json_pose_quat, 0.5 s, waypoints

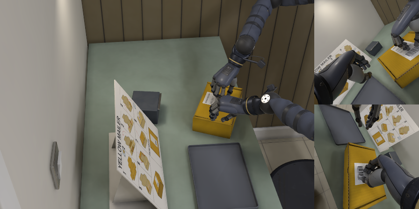R 508 82 891, -2 -3 -100, 62 78 -4, 13, tips 15 33 124, 21 61 125, 4 61 125, -13 62 122, -28 63 110. L 515 265 947, 35 -10 -93, -89 27 -37, 14, tips 15 -32 124, 22 -61 125, 4 -61 125, -12 -62 122, -27 -64 109. Base. Camera 480 1451 2017, 17 -74 -65, -98 -21 -1
{"right": {"position": [0.508, 0.082, 0.891], "rotation": [0.007, -0.329, -0.944, 0.017], "gripper": 0.013, "thumb": [0.015, 0.033, 0.124], "index": [0.021, 0.061, 0.125], "middle": [0.004, 0.061, 0.125], "ring": [-0.013, 0.062, 0.122], "little": [-0.028, 0.063, 0.110]}, "left": {"position": [0.515, 0.265, 0.947], "rotation": [0.113, -0.585, 0.789, -0.148], "gripper": 0.014, "thumb": [0.015, -0.032, 0.124], "index": [0.022, -0.061, 0.125], "middle": [0.004, -0.061, 0.125], "ring": [-0.012, -0.062, 0.122], "little": [-0.027, -0.064, 0.109]}, "base": [0.000, 0.000, 0.000]}

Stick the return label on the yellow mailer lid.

{"right": {"position": [0.478, 0.085, 0.893], "thumb": [0.015, 0.032, 0.125], "middle": [0.004, 0.062, 0.125]}, "left": {"position": [0.534, 0.291, 0.952], "rotation": [0.094, -0.589, 0.793, -0.126], "index": [0.021, -0.060, 0.126], "little": [-0.027, -0.063, 0.109]}}
